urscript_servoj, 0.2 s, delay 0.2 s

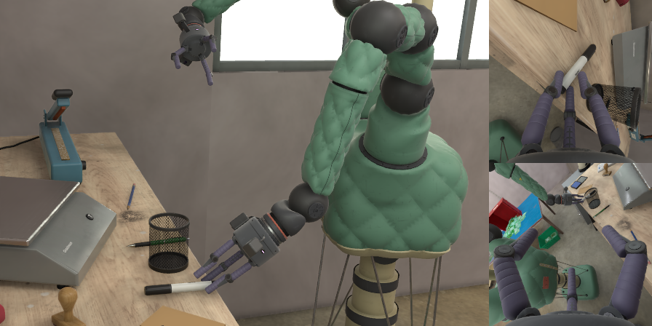R joints 3 23 20 86 47 75 56, 509 -23 1205, -17 91 -38, 98 18 -1, 102. L joints 55 20 37 98 140 39 86, 463 538 901, 77 20 -61, 59 15 80, 27. Torso joints 308. Camera 445 1702 1516, -3 -95 -31, -100 2 5
servoj([0.0610, 0.3947, 0.3469, 1.5081, 0.8277, 1.3176, 0.9723]) # right
rq_move(0) # right
servoj([0.9572, 0.3531, 0.6463, 1.7051, 2.4473, 0.6815, 1.4965]) # left
rq_move(186) # left
set_torso([0.308])

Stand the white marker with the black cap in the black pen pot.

servoj([0.0606, 0.3955, 0.3464, 1.5069, 0.8276, 1.3180, 0.9732]) # right
servoj([0.9551, 0.3510, 0.6462, 1.7053, 2.4484, 0.6813, 1.4974]) # left
rq_move(255) # left
